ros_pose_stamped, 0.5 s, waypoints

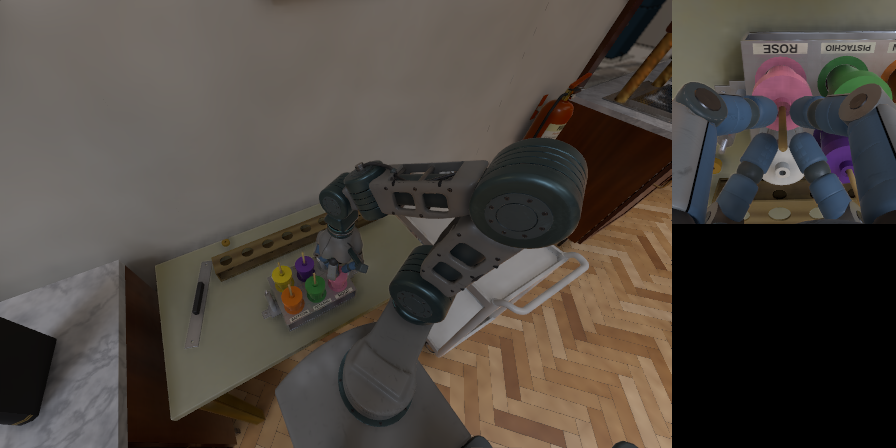R 327 -61 153, 3 2 -100, 72 69 4, 21, tips 0 -20 157, 19 0 157, 0 19 157, -20 0 157. Base. Camera 8 125 755, 57 -32 -76, -49 -87 0
pose: {position: {x: 0.3273, y: -0.0613, z: 0.1531}, orientation: {x: 0.391, y: 0.920, z: 0.016, w: 0.010}}
gripper: {position: 0.0205}
thumb: {thumb_x: 0.0000, thumb_y: -0.0200, thumb_z: 0.1566}
index: {index_x: 0.0194, index_y: 0.0000, index_z: 0.1571}
middle: {middle_x: 0.0000, middle_y: 0.0195, middle_z: 0.1570}
ring: {ring_x: -0.0202, ring_y: 0.0000, ring_z: 0.1570}
base: {forward: 0.0000, left: 0.0000, turn_left: 0.000}

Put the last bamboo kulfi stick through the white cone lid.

pose: {position: {x: 0.3279, y: -0.0615, z: 0.1721}, orientation: {x: 0.391, y: 0.920, z: 0.016, w: 0.010}}
gripper: {position: 0.0221}
thumb: {thumb_x: 0.0000, thumb_y: -0.0202, thumb_z: 0.1576}
index: {index_x: 0.0213, index_y: 0.0000, index_z: 0.1570}
middle: {middle_x: 0.0000, middle_y: 0.0214, middle_z: 0.1569}
ring: {ring_x: -0.0209, ring_y: 0.0000, ring_z: 0.1575}
